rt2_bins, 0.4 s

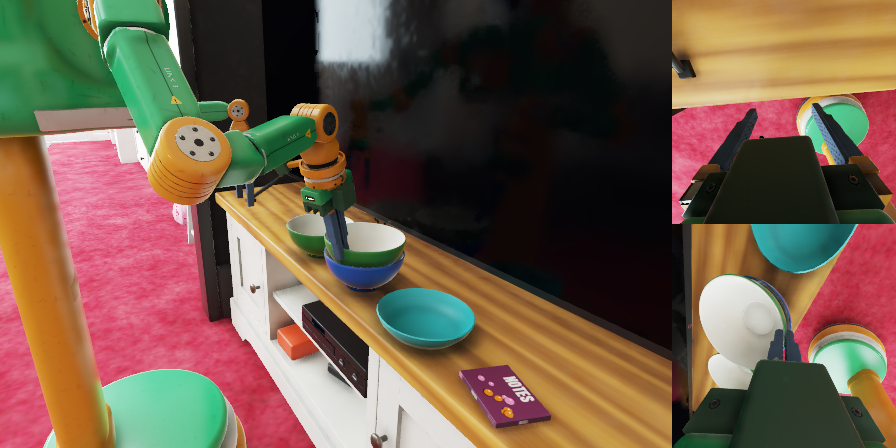R 349 -227 94, 28 12 -95, -90 -33 -30, 3. L 342 266 63, 0 0 -100, 0 -100 0, 80. Camera 15 -775 372, 48 81 -34, 86 -51 1

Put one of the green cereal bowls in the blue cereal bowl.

0 128 128 122 129 128 128 193 128 128 128 128 128 128 0
